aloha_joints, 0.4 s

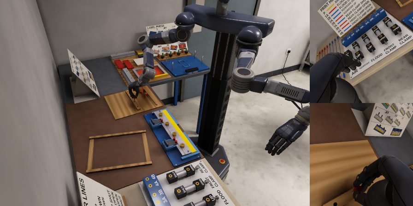R joints 67 66 -116 102 28 -93 124, 410 -359 101, 0 0 -100, 26 -96 0, 3, tips 15 37 124, 24 56 126, 6 55 125, -10 42 56, -22 42 51. L joints 26 87 90 72 -54 -107 -115, 401 559 274, 0 0 -100, -92 38 0, 96, tips 15 12 123, 21 -106 124, 4 -106 125, -13 -107 122, -28 -104 102. Torso joints 734. Base. Camera 1257 632 1014, -58 -55 -60, -68 73 -1
[0.449, 1.513, 1.573, 1.252, -0.943, -1.861, -2.015, 1.00, 0.015, 0.012, 0.123, 0.021, -0.106, 0.124, 0.004, -0.106, 0.125, -0.013, -0.107, 0.122, -0.028, -0.104, 0.102, 1.166, 1.148, -2.016, 1.776, 0.493, -1.618, 2.169, 0.03, 0.015, 0.037, 0.124, 0.024, 0.056, 0.126, 0.006, 0.055, 0.125, -0.010, 0.042, 0.056, -0.022, 0.042, 0.051, 0.734, 0.000, 0.000, 0.000]

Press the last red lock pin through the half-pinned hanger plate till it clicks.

[0.449, 1.513, 1.573, 1.252, -0.943, -1.862, -2.015, 1.00, 0.015, 0.012, 0.123, 0.021, -0.106, 0.124, 0.004, -0.106, 0.125, -0.013, -0.107, 0.122, -0.028, -0.104, 0.102, 0.869, 1.102, -1.983, 1.820, 0.463, -1.693, 2.169, 0.00, 0.017, 0.049, 0.120, 0.022, 0.049, 0.124, 0.006, 0.050, 0.123, -0.011, 0.042, 0.056, -0.022, 0.042, 0.051, 0.734, 0.000, 0.000, 0.000]
